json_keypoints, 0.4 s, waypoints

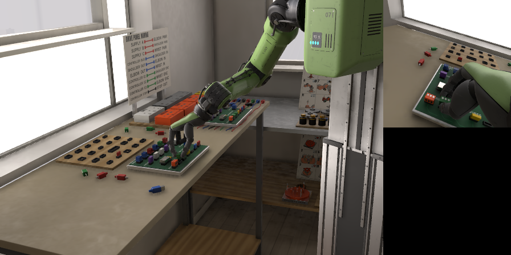R 366 -349 51, 30 18 -94, 53 -85 1, 8, tips 15 33 124, 24 56 126, 6 57 125, -10 42 56. Base. Camera 1061 755 545, -54 -79 -30, -82 57 -4
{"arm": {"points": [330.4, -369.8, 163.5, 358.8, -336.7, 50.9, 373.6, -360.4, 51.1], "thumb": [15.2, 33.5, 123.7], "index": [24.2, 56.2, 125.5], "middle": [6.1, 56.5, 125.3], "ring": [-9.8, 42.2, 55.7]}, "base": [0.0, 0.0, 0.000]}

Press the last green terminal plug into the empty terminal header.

{"arm": {"points": [330.7, -373.3, 156.2, 361.3, -343.6, 43.6, 371.5, -360.8, 43.6], "thumb": [17.0, 48.9, 118.3], "index": [22.2, 47.2, 121.5], "middle": [5.9, 47.7, 121.4], "ring": [-9.8, 43.2, 55.7]}}
